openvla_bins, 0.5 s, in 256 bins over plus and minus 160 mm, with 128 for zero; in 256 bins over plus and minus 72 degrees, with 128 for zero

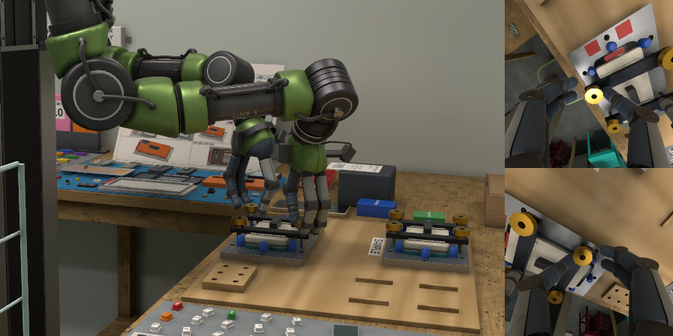R 83 89 1328, -3 98 20, 38 19 -91, 37, tips 0 -29 146, 12 24 146, -12 25 146. L -2 61 1455, -3 98 20, 66 17 -73, 36, tips 0 28 146, 12 -24 146, -12 -25 146. Base. Camera 411, 3 -98 -20

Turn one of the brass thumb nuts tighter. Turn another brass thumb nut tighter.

146 132 111 128 128 128 68 128 132 127 128 128 128 128 128 128 106 126 138 128 128 128 52 128 127 127 128 128 128 128 128 128 128 128 128
